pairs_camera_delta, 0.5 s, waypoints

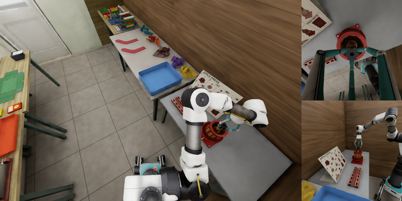R 550 191 818, 1 52 85, -43 77 -47, 33, tips 0 -23 199, 21 12 199, -18 11 199. Base. Camera 1046, 0 -52 -85

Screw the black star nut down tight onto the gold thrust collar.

position x=+0 y=+0 z=+0 rotation rx=+0.3 ry=+36.0 rz=+58.6 grip=-15 thumb thumb_x=+0 thumb_y=+24 thumb_z=-7 index index_x=-32 index_y=-18 index_z=-14 middle middle_x=+29 middle_y=-18 middle_z=-13 | base forward=+0 left=+0 turn_left=+0.0
